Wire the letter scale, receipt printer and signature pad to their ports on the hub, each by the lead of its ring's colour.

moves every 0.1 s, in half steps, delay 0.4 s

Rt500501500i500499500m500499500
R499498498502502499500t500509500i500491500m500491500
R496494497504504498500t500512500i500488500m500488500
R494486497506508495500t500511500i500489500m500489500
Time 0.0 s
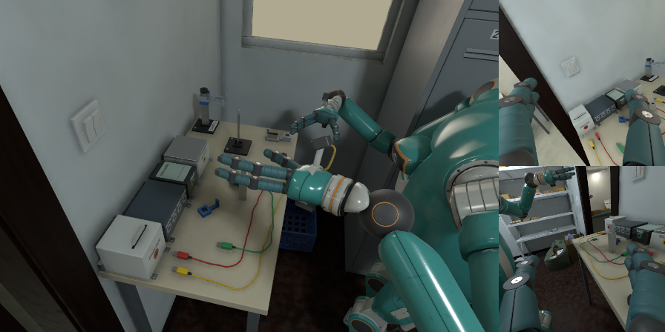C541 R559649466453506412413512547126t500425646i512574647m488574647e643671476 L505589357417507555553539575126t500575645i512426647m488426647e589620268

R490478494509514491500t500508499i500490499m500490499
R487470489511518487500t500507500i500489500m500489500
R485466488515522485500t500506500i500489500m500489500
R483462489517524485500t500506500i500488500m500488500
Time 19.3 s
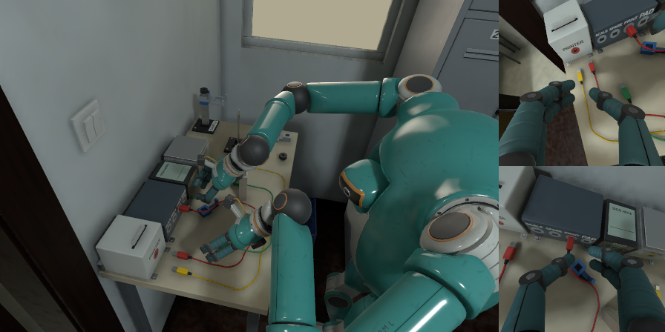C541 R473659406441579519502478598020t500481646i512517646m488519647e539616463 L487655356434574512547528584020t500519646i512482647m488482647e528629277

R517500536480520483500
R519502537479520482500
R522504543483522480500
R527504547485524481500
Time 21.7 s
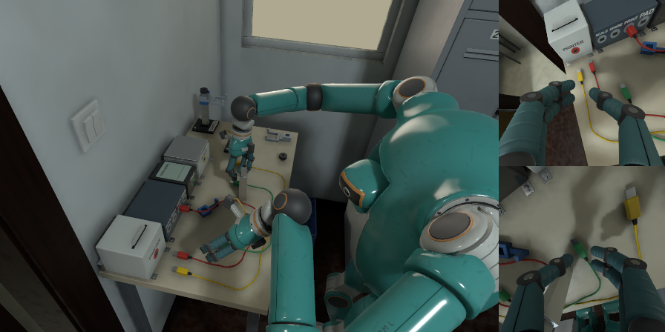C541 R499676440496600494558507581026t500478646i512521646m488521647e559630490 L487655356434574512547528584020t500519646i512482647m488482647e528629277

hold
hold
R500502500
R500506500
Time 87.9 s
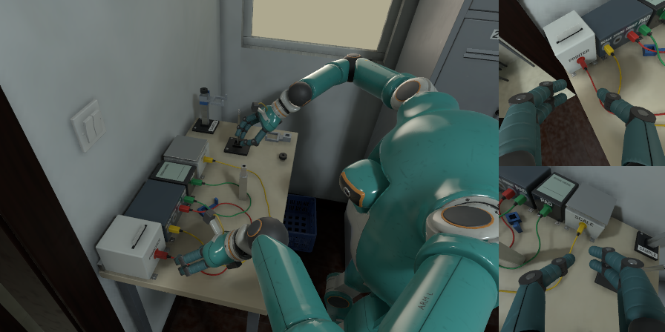C541 R501654461430571498476478594020t500481645i512518647m488519647e594614516 L476654350436571531562523575044t500531645i512470646m488470647e534591264

hold
hold
hold
hold
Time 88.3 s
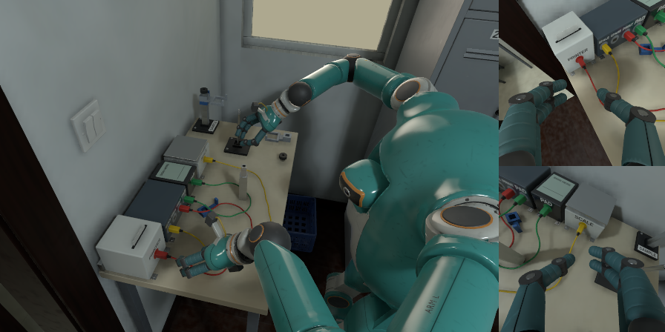C541 R501654462430571498476478594020t500481645i512518647m488519647e594614516 L477654349437570533563522574044t500531645i512470646m488470647e536590263

hold
hold
hold
hold
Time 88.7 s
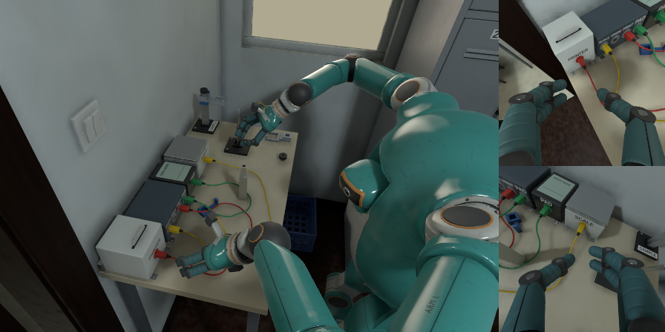C541 R501654461430571498476478594020t500481645i512518647m488519647e594614516 L477654349437570532563522574044t500531645i512470646m488470647e536590263

hold
hold
hold
hold
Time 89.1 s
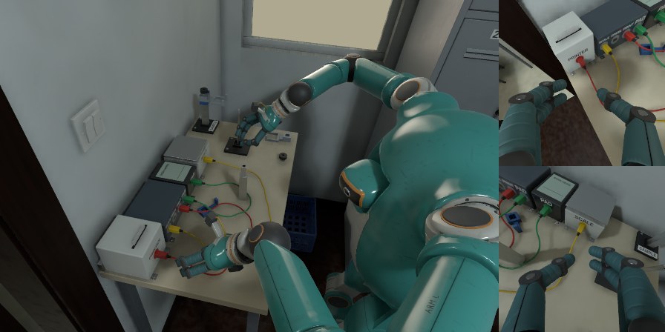C541 R501654461430571498476478594020t500481645i512518647m488519647e594614516 L477654349437570532563522574044t500531645i512470646m488470647e536590263

done
